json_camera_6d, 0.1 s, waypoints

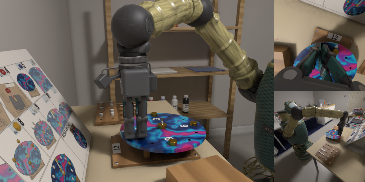R -4 90 476, 3 97 26, -15 -25 96, 6. Camera 284, -2 -97 -25
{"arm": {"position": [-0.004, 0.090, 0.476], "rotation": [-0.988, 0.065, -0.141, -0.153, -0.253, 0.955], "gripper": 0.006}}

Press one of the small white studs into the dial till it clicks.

{"arm": {"position": [-0.002, 0.092, 0.477], "rotation": [-0.987, 0.065, -0.145, -0.157, -0.250, 0.955], "gripper": 0.004}}
